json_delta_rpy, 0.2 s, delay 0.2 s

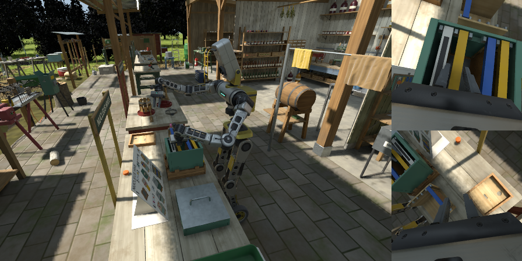R 588 -255 358, 24 43 -87, 86 -51 -1, 32. L 491 142 205, 0 -58 -82, -100 1 -1, 32. Base. Camera 657 1280 901, -22 -86 -46, -97 26 -1

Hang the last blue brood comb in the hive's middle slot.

{"left": {"position": {"x": 0.4, "y": 1.6, "z": 6.2}, "grip": 0.33}}
